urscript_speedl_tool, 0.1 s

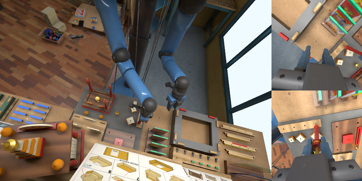R 148 843 237, 0 100 0, -20 0 -98, 23. L 332 788 295, 8 97 -24, -95 0 -30, 35. Base. Camera 1822, 11 89 45, 99 -13 0

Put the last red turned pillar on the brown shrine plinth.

speedl(in_tool([-0.179, -0.001, -0.037, -0.03, -0.05, -0.44]), a=5) # right
rq_move(255) # right
speedl(in_tool([0.000, 0.000, 0.000, 0.00, 0.00, 0.00]), a=5) # left
rq_move(161) # left
set_base([0.000, 0.000, 0.00])
